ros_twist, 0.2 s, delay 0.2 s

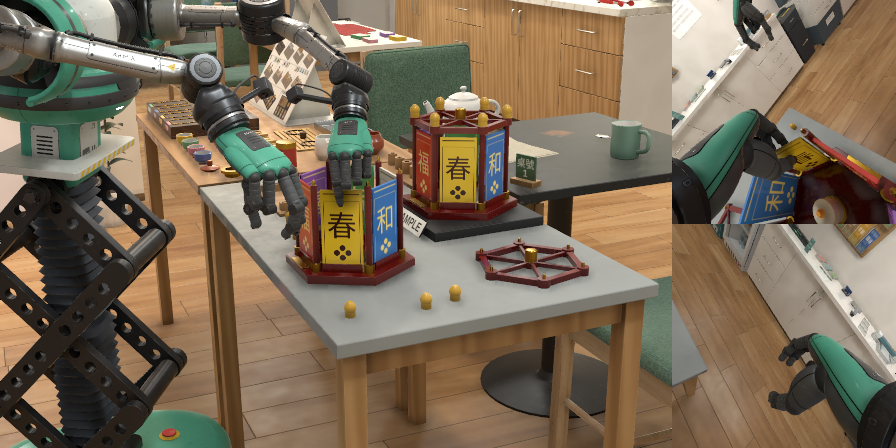R 512 -461 986, 2 -1 -100, 87 -50 2, 50, tips 15 14 124, 24 79 125, 6 80 125, -10 40 66, -22 39 59. L 544 -112 919, 0 -7 -100, -11 99 -7, 3, tips 15 -33 124, 16 -60 125, 6 -43 74, -10 -41 66, -22 -39 60. Base. Camera 830 -1666 1398, -18 93 -32, 98 18 -3

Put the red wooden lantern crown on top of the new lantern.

right_twist: {linear: {x: 0.000, y: 0.000, z: 0.000}, angular: {x: 0.00, y: 0.00, z: 0.00}}
right_gripper: {position: 0.051}
right_thumb: {thumb_x: 0.000, thumb_y: 0.000, thumb_z: 0.000}
right_index: {index_x: 0.000, index_y: 0.000, index_z: 0.000}
right_middle: {middle_x: 0.000, middle_y: 0.000, middle_z: 0.000}
right_ring: {ring_x: 0.000, ring_y: 0.000, ring_z: 0.000}
right_little: {little_x: 0.000, little_y: 0.000, little_z: 0.000}
left_twist: {linear: {x: 0.002, y: -0.001, z: 0.022}, angular: {x: 0.00, y: 0.00, z: 0.00}}
left_gripper: {position: 0.006}
left_thumb: {thumb_x: 0.001, thumb_y: 0.017, thumb_z: 0.000}
left_index: {index_x: -0.002, index_y: -0.019, index_z: 0.000}
left_middle: {middle_x: 0.000, middle_y: 0.000, middle_z: 0.000}
left_ring: {ring_x: 0.000, ring_y: 0.000, ring_z: 0.000}
left_little: {little_x: 0.000, little_y: 0.000, little_z: 0.000}
cmd_vel: {linear: {x: 0.000, y: 0.000}, angular: {z: 0.00}}
